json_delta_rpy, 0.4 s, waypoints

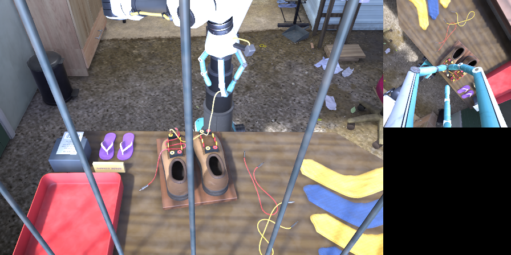R 588 -120 1223, -5 13 -99, 19 -97 -14, 39, tips 0 -8 199, 8 5 199, -52 30 200. Base. Camera 1298 -305 1835, -69 8 -72, 14 99 -2

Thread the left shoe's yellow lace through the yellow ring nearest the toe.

{"arm": {"position": {"x": -7.1, "y": -111.7, "z": -13.1}, "rotation": {"roll": -1.1, "pitch": 3.2, "yaw": -18.4}, "grip": 0.14, "thumb": {"thumb_x": 0.0, "thumb_y": 6.6, "thumb_z": -2.8}, "index": {"index_x": -5.6, "index_y": -8.6, "index_z": -3.4}, "middle": {"middle_x": -0.3, "middle_y": 0.1, "middle_z": 0.0}}, "base": {"forward": -0.1, "left": 0.5, "turn_left": 0.0}}
